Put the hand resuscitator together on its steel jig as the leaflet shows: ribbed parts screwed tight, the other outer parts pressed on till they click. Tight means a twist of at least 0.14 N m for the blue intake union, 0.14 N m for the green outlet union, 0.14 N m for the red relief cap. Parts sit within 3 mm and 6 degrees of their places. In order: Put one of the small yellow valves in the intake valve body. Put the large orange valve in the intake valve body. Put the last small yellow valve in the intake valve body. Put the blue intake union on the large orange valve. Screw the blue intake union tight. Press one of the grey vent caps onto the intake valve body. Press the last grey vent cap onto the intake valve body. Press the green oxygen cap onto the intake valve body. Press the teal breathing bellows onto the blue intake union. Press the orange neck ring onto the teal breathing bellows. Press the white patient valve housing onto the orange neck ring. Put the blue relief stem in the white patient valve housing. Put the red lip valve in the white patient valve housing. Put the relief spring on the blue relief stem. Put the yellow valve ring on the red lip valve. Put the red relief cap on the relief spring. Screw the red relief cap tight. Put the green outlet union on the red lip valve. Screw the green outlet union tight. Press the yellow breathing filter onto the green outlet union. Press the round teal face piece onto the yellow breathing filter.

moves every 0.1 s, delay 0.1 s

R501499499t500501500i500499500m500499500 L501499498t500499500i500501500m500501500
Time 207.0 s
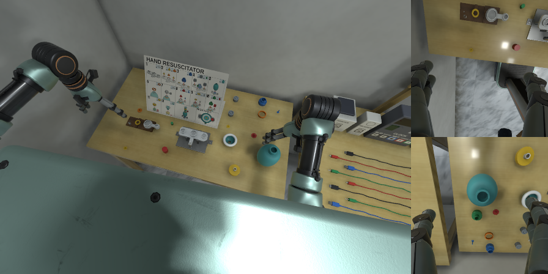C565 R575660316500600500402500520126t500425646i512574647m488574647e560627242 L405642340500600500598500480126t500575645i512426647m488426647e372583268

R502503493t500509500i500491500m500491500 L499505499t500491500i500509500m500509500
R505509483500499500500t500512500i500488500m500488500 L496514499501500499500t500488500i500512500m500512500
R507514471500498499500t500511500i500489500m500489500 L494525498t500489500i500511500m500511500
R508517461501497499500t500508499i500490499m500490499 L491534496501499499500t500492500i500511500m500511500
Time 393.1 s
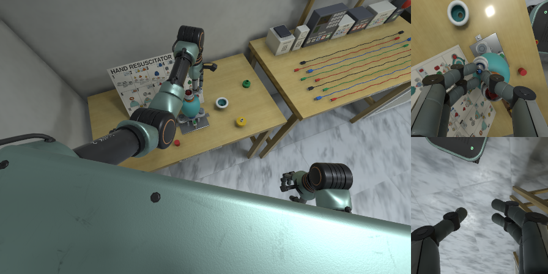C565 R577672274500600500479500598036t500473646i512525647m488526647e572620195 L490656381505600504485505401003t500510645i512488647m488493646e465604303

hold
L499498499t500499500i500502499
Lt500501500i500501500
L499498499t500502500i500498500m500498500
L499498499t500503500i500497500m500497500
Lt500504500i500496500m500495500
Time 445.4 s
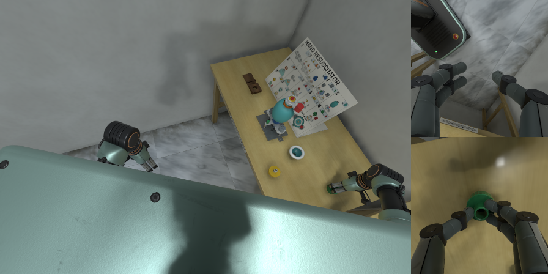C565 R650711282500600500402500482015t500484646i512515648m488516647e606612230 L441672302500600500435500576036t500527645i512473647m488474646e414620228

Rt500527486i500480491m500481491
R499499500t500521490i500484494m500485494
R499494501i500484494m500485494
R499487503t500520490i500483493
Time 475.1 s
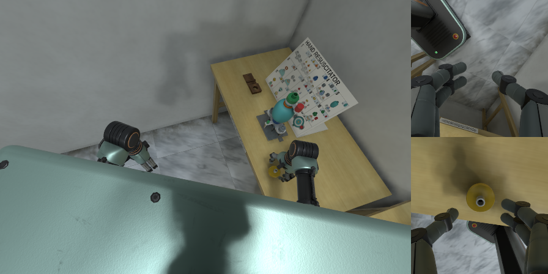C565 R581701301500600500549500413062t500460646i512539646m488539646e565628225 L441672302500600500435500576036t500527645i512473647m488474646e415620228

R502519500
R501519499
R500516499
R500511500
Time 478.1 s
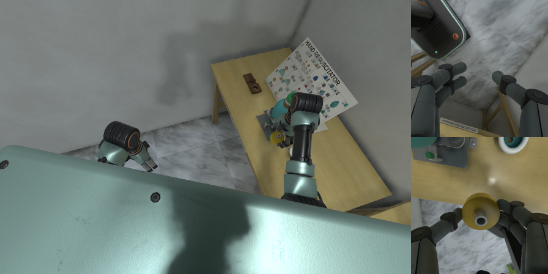C565 R575671331500600500549500413045t500469645i512532646m488531646e560625251 L441672302500600500435500576036t500527645i512473647m488474646e415620227

R505463535
R508463535
R511463535
R513462533
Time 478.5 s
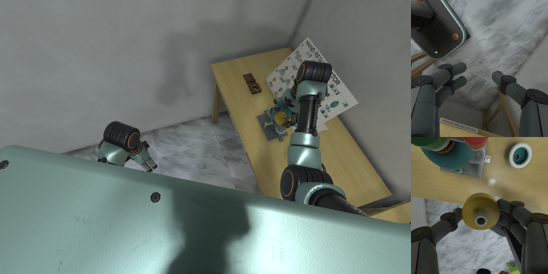C565 R577656346501600499549499413045t500469645i512532646m488531646e562617268 L441672302500600500435500576036t500527645i512473647m488474646e414620227

R515462531501500500500
R516462529
R516464527
R514479522
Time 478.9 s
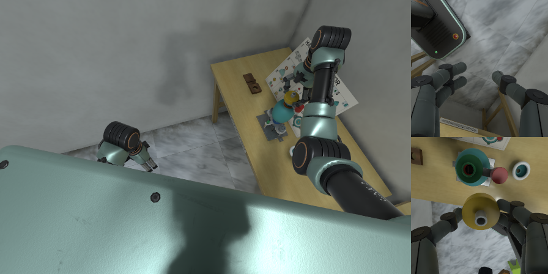C565 R584640359501600500549499413045t500469645i512532646m488531646e568605282 L441672301500600500435500576036t500527645i512473647m488474646e414620227

R511494516501501501500
R506503508
R502504502
R500503498
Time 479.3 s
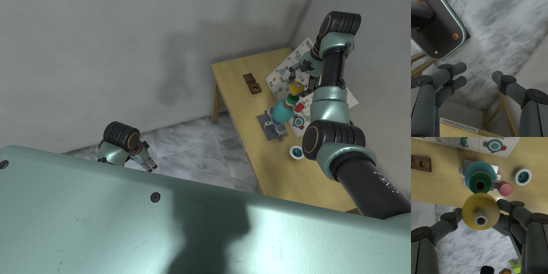C565 R587638365500600500549500413045t500469645i512532646m488531646e571597289 L441672301500600500435500576036t500527645i512473647m488474646e414620227

R500501498
hold
hold
R507502503
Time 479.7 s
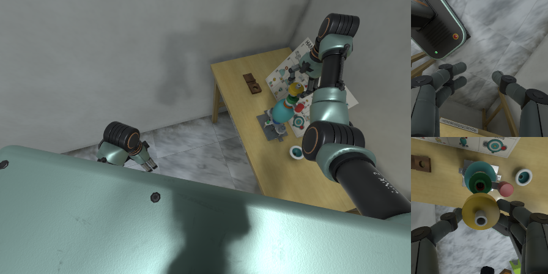C565 R587639365500600500549501413045t500469645i512532646m488531646e572597289 L441672301500600500435500576036t500527645i512473647m488474646e414620227

R514505506
R515507506
R511506504500500500500
R506506502
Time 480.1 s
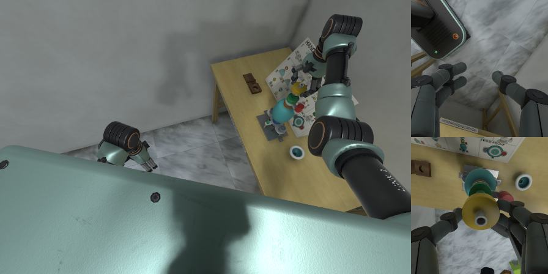C565 R592641368500600500549500413045t500469645i512532646m488531646e574594290 L441672301500600500435500576036t500527645i512473647m488474646e414620227

R502504500
R500505499
R500506498
R500506498
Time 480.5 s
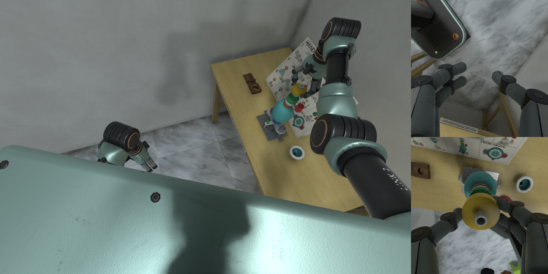C565 R593644368500600500549500413045t500469645i512532646m488531646e575593291 L441672301500600500435500576036t500527645i512473647m488474646e414620227

R500506499
R500506499
R500505499
R500505499
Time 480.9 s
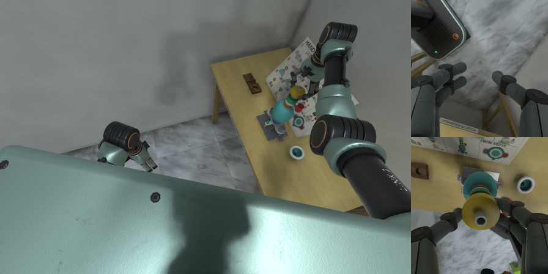C565 R593647368500600500549500413045t500469645i512532646m488531646e575594291 L441672301500600500435500576036t500527645i512473647m488474646e414620227

R500505499
hold
hold
hold
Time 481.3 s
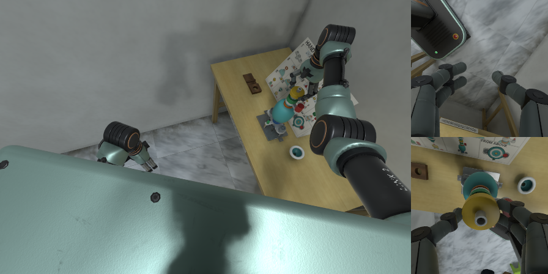C565 R594648369500600500549500413045t500469645i512532646m488531646e575593291 L441672302500600500435500576036t500527645i512473647m488474646e414620227

R500502499
hold
Rt500518495i500484497m500484497
R500501498t500509498i500492499m500492499
R500499498t500499500i500500501m500500501
R500498499t500499500i500502500m500502500
R500498499500500499500t500498500i500503500m500503500
Rt500497500i500504500m500504500
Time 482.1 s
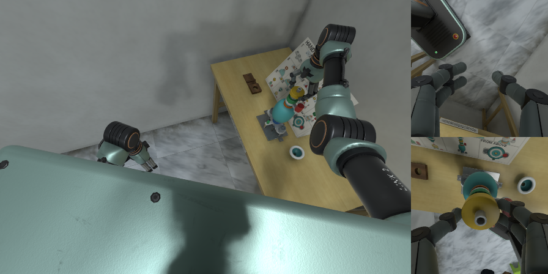C565 R593648369500600500549500413049t500467645i512533647m488533647e575593291 L441672302500600500435500576036t500527645i512473647m488474646e414620227

R500497498500500500500t500491500i500508500m500508500
R500491499t500485500i500514500m500514500
R500484500t500487500i500511499
R503475499500499500500m500507499
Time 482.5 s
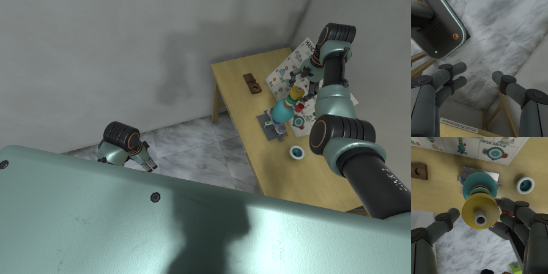C565 R593647368501600500549500413065t500459645i512541647m488541647e575593291 L441672301500600500435500576036t500527645i512473647m488474646e414620227

R509468497500497500500
R522474494500494500500i500501500
R536492490499490501500
R544510486499487501500
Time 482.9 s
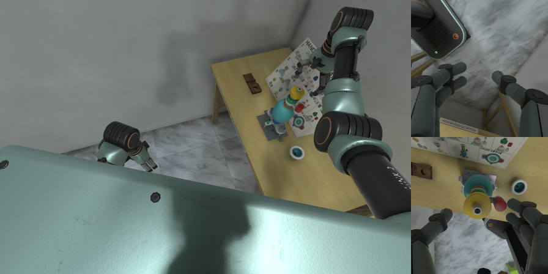C565 R598636368501600500553500415079t500451645i512548646m488548646e578591292 L441672301500600500435500576036t500527645i512473647m488474646e414620227

R546520483500486501500
R539527480500486501500
R534532478500484500500
R524533477501482500500
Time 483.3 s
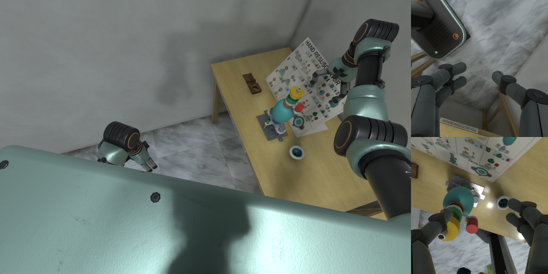C565 R616643361499600499568500427080t500451645i512548646m488548646e588591287 L441672301500600500435500576036t500527645i512473647m488474646e414620227

R517535476501482499500
R510535476501482499500
R505535475500482499500
R501533475500482499500
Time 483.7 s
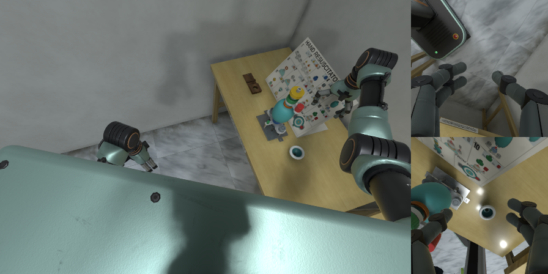C565 R624658352500600500585500447080t500451645i512548646m488548646e592598279 L441672301500600500435500576036t500527645i512473647m488474646e414620227

R497533476500482499500
R493531476500482500500
R489531474500482500500
R487529474500483500500
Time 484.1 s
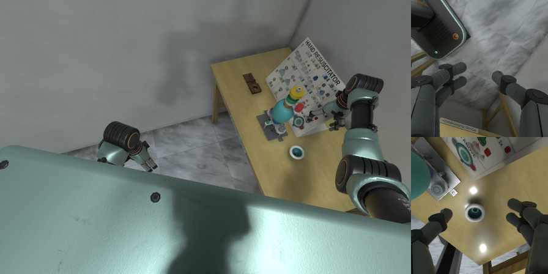C565 R623673342501600499596499472080t500451645i512548646m488548646e592607269 L441672301500600500435500576036t500527645i512473647m488474646e414620227

R486529473500482500500
R485528472500482500500
R485527471500482501500
R486524474500485501500
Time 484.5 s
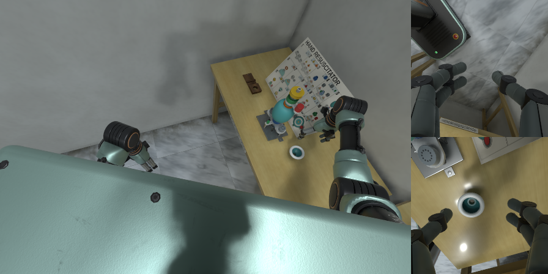C565 R618686331501600499600499498080t500451645i512548646m488548646e589615258 L441672302500600500435500576036t500527645i512473647m488474646e414620227

R489521478500488500500
R492515485500492500500
hold
hold
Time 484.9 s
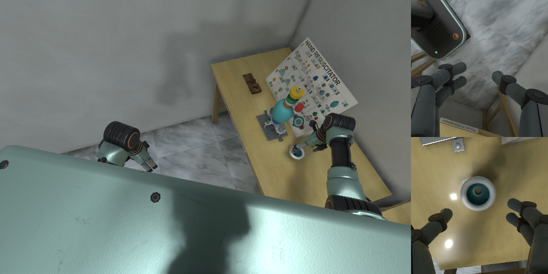C565 R613695322501600499599499516080t500451645i512548646m488548646e586620249 L441672302500600500435500576036t500527645i512473647m488474646e414620227

hold
hold
R499504501500494500500
R499509503500488501500
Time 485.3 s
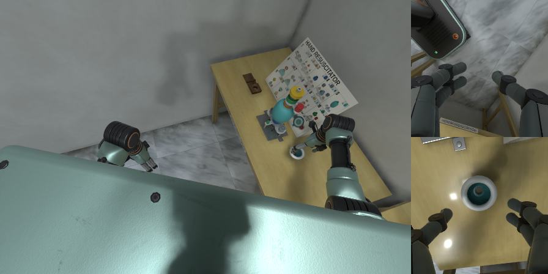C565 R613695322501600499599500517080t500451645i512548646m488548646e586620249 L441672302500600500435500576036t500527645i512473647m488474646e414620227

R499512503500486501500
R499512503501486500500
R498512502501486500500
R498512502500487500500
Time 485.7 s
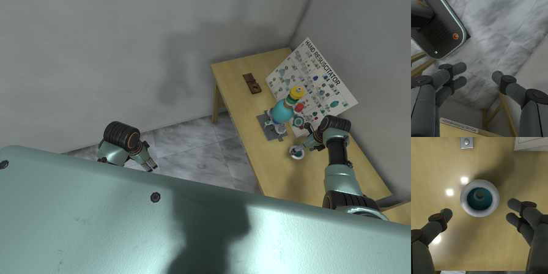C565 R612700324500600500594500535080t500451645i512548646m488548646e585619252 L441672302500600500435500576036t500527645i512473647m488474646e414620227

R499514501500492500500
R500516500
R500513499
R500509499
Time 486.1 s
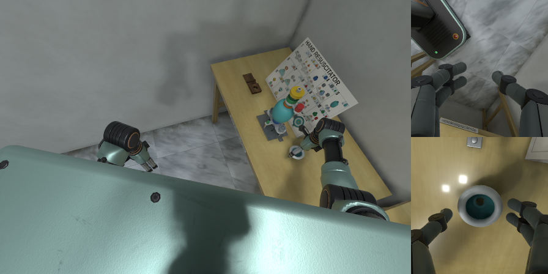C565 R612706325500600500589501546080t500451645i512548646m488548646e585618256 L441672302500600500435500576036t500527645i512473647m488474646e414620227

R500504499
hold
R499499499
hold
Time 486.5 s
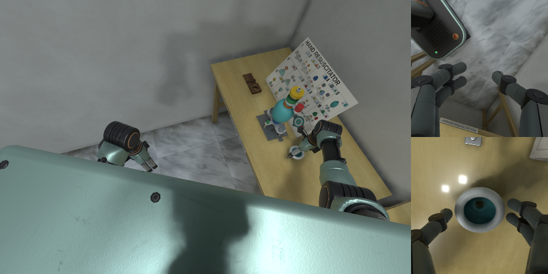C565 R612709324500600500589500546080t500451645i512548646m488548646e584617258 L441672302500600500435500576036t500527645i512473647m488474646e414620227

hold
hold
hold
R500499500
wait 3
Rt500509500i500491500m500491500
Rt500512500i500488500m500487500
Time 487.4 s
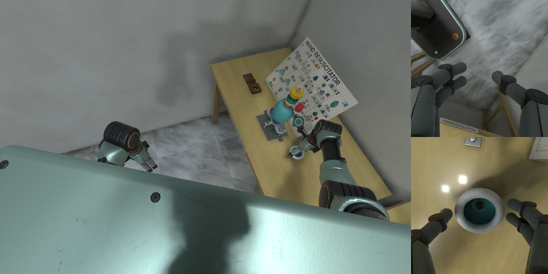C565 R612709325500600500589500546080t500451645i512548646m488548646e584617258 L441672302500600500435500576036t500527645i512473647m488474646e414620227

Rt500511500i500488500m500488500
Rt500499500i500499500m500500501
Rt500511499i500493500m500493500
Rt500524496i500484498m500483498
Rt500533491i500476495m500475495
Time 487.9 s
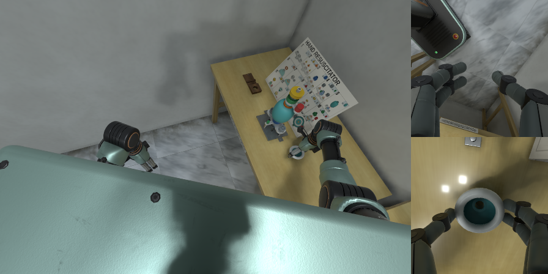C565 R612709325500600500589500546066t500458646i512540647m488540647e584617258 L441672302500600500435500576036t500527645i512473647m488474646e414620227

Ri500476495
R500494500t500532491i500473495m500473494
R502485501
R503473502i500473494
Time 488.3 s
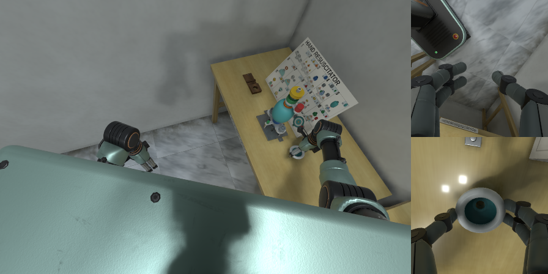C565 R612708325500600500589500546062t500461645i512540647m488540647e584617258 L441672302500600500435500576036t500527645i512473647m488474646e414620227

R504462503
R505454502500498500500
R506449501500495500500
R510448502500491501500
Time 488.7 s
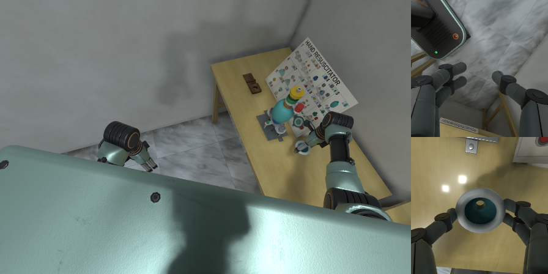C565 R614694326500600500588500547062t500461645i512540647m488539647e587618253 L441672302500600500435500576036t500527645i512473647m488474646e414620227

R516451505500487500500
R520456509500484500500
R520460513499482501500
R515462518500481501500
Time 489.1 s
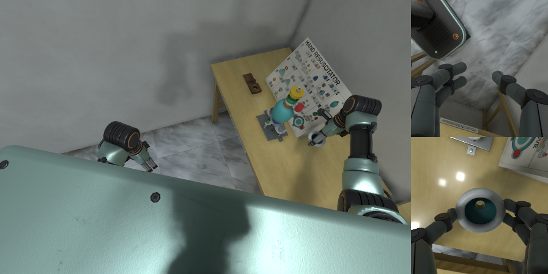C565 R620673328500600501579500562062t500461645i512540647m488539647e594615253 L441672302500600500435500576036t500527645i512473647m488474646e414620227

R508462523500481501500
R500464526500482501500
R493463530501482501500
R487462532501481500500
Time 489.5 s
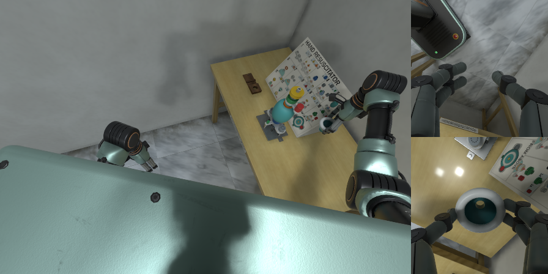C565 R624658338498600500559501581062t500461645i512540647m488539647e596608264 L441672302500600500435500576036t500527645i512473647m488474646e414620227

R482462533500482500500
R478461533500483500500
R475462531500484499500
R473461530501483499500
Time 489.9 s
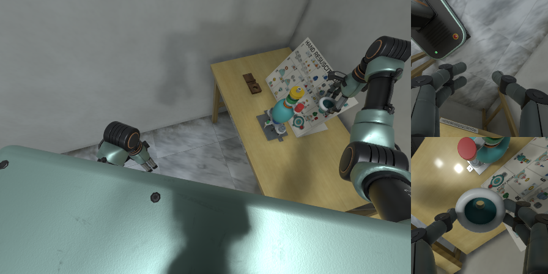C565 R617643352497600500536501593062t500461645i512540647m488539647e592600278 L441672301500600500435500576036t500527645i512473647m488474646e414620227

R472461528501483499500
R474468523500485499500
R477479519500487499500
R484491512500491499500
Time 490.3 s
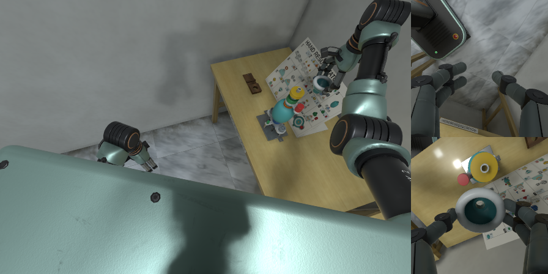C565 R606627364499600500513500599062t500461645i512540647m488539647e584590290 L441672301500600500435500576036t500527645i512473647m488474646e414620227

R493500505
R499503500
R501502498
hold
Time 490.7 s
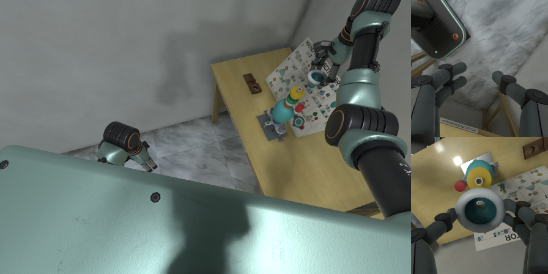C565 R602626367500600500505500600062t500461645i512540647m488539647e581587293 L441672301500600500435500576036t500527645i512473647m488474646e414620227

hold
hold
R489502499
R479506499
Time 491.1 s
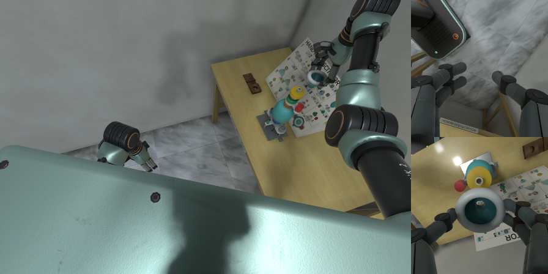C565 R602627367500600500505500600062t500461645i512540647m488539647e581587293 L441672301500600500435500576036t500527645i512473647m488474646e414620227

R478508499500499500500
R482507500
R490505500
R497505499
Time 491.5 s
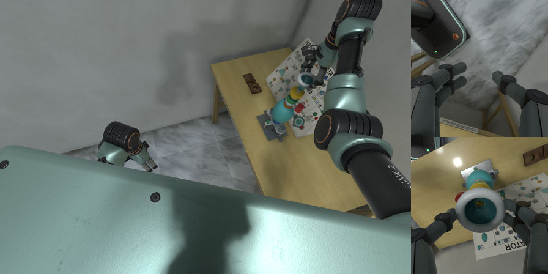C565 R594630368500600500504500600062t500461645i512540647m488539647e576590292 L441672301500600500435500576036t500527645i512473647m488474646e414620227

R500507498
R501508498
R500508498
R500506499
